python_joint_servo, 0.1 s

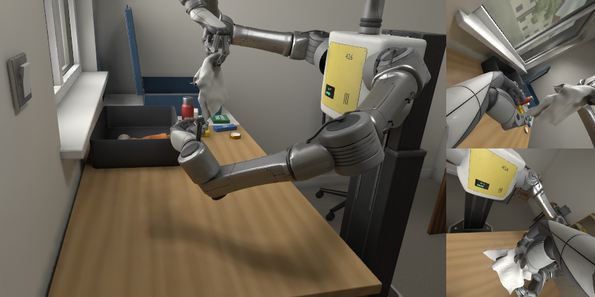R joints 88 37 -41 91 125 -102 -51, 552 -15 402, 4 -4 -100, -72 69 -5, 1, tips 18 46 132, 24 64 136, 8 62 134, -11 47 60. L joints 59 53 -83 82 10 53 156, 610 71 233, -61 -79 9, -77 62 14, 26, tips 15 -29 135, 26 -72 135, 7 -72 135, -11 -43 71. Torso joints 697. Base. Camera 791 1065 551, -24 -90 -36, -97 23 5
right.servo_j([1.537, 0.639, -0.722, 1.582, 2.184, -1.787, -0.888])
right.gripper.move(0.001)
right.move_thumb(0.018, 0.046, 0.132)
right.move_index(0.024, 0.064, 0.136)
right.move_middle(0.008, 0.062, 0.134)
right.move_ring(-0.011, 0.047, 0.060)
left.servo_j([1.032, 0.927, -1.447, 1.429, 0.183, 0.931, 2.715])
left.gripper.move(0.026)
left.move_thumb(0.015, -0.029, 0.135)
left.move_index(0.026, -0.072, 0.135)
left.move_middle(0.007, -0.072, 0.135)
left.move_ring(-0.011, -0.043, 0.071)
torso.move(0.697)
base.move(0.000, 0.000, 0.000)

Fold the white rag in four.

right.gripper.move(0.000)
right.move_thumb(0.020, 0.067, 0.122)
right.move_index(0.023, 0.050, 0.130)
right.move_middle(0.006, 0.050, 0.128)
left.servo_j([1.037, 0.928, -1.447, 1.449, 0.179, 0.908, 2.720])
left.move_thumb(0.015, -0.029, 0.134)
left.move_index(0.026, -0.071, 0.135)
left.move_middle(0.007, -0.071, 0.135)
